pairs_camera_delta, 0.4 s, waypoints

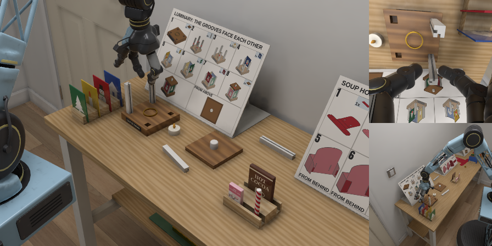R -122 -153 1516, 4 76 65, -67 -46 58, 26, tips 0 -26 175, 30 114 166, 0 24 178, -30 114 165. Camera 875, -1 -82 -57

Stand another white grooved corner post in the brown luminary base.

position x=+61 y=-3 z=-80 rotation rx=+8.8 ry=+16.1 rz=+6.2 grip=+1 thumb thumb_x=+0 thumb_y=-1 thumb_z=+0 index index_x=+0 index_y=+5 index_z=-4 middle middle_x=+0 middle_y=+0 middle_z=+0 ring ring_x=+0 ring_y=+10 ring_z=-8
